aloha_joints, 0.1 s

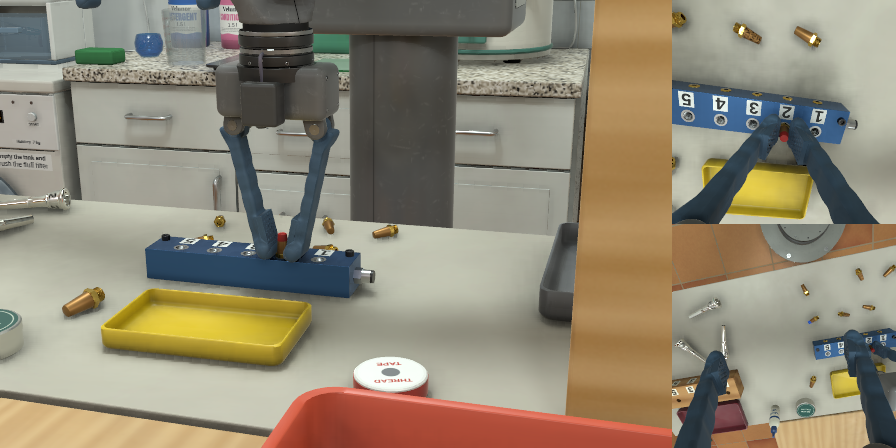R joints 103 50 -81 129 -115 123 -142, 373 -183 252, 0 0 -100, 0 100 0, 124. L joints 86 18 -98 94 -124 98 -133, 503 10 43, 0 0 -100, 1 100 0, 9. Camera 1220 293 300, -91 -29 -30, -30 95 -1
[1.497, 0.307, -1.706, 1.635, -2.171, 1.702, -2.326, 0.07, 1.789, 0.871, -1.410, 2.245, -1.999, 2.152, -2.475, 1.00]

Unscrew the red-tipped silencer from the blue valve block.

[1.434, 0.311, -1.633, 1.633, -2.260, 1.779, -1.879, 0.04, 1.789, 0.871, -1.410, 2.244, -1.999, 2.152, -2.476, 1.00]
